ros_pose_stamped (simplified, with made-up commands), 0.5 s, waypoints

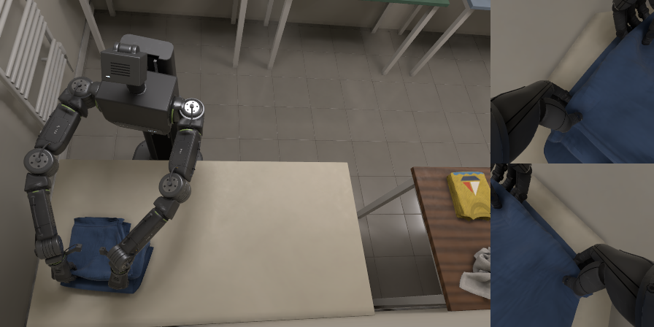R 693 -121 46, -23 0 -97, 95 20 -22, 4, tips 17 36 102, 20 54 106, 4 52 105, -11 50 103, -23 49 91. L 688 53 46, -22 -2 -97, -97 15 22, 3, tips 17 -35 103, 21 -52 106, 4 -50 105, -11 -47 103, -23 -46 92. Base. Camera 760 382 1445, -42 5 -91, -15 98 12
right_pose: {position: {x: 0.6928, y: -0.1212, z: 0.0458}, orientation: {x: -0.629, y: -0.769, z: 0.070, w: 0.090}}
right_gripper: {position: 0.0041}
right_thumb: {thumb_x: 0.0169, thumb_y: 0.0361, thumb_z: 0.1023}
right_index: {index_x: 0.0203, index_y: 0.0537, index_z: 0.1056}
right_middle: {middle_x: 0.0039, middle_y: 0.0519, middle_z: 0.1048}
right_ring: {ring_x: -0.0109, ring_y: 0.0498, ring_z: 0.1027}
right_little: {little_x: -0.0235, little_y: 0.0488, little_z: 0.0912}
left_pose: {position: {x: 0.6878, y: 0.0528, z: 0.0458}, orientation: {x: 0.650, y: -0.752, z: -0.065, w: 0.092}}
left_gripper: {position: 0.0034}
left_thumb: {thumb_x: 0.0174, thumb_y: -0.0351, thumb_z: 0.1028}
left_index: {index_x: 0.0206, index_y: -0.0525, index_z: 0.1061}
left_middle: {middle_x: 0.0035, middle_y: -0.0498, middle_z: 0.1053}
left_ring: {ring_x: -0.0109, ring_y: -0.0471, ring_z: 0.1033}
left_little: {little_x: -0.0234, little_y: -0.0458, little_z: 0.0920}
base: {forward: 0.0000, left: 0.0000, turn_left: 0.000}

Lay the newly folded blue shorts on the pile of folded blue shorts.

right_pose: {position: {x: 0.6943, y: -0.1213, z: 0.0448}, orientation: {x: -0.629, y: -0.769, z: 0.070, w: 0.089}}
right_gripper: {position: 0.0000}
right_thumb: {thumb_x: 0.0170, thumb_y: 0.0614, thumb_z: 0.0881}
right_index: {index_x: 0.0173, index_y: 0.0347, index_z: 0.0976}
right_middle: {middle_x: 0.0035, middle_y: 0.0443, middle_z: 0.1017}
right_ring: {ring_x: -0.0106, ring_y: 0.0470, ring_z: 0.1017}
left_pose: {position: {x: 0.6888, y: 0.0529, z: 0.0424}, orientation: {x: 0.651, y: -0.751, z: -0.066, w: 0.091}}
left_gripper: {position: 0.0000}
left_thumb: {thumb_x: 0.0174, thumb_y: -0.0613, thumb_z: 0.0881}
left_index: {index_x: 0.0162, index_y: -0.0338, index_z: 0.0980}
left_middle: {middle_x: 0.0041, middle_y: -0.0406, middle_z: 0.1013}
left_ring: {ring_x: -0.0110, ring_y: -0.0447, ring_z: 0.1023}
left_little: {little_x: -0.0234, little_y: -0.0467, little_z: 0.0921}
base: {forward: 0.0000, left: 0.0001, turn_left: 0.000}
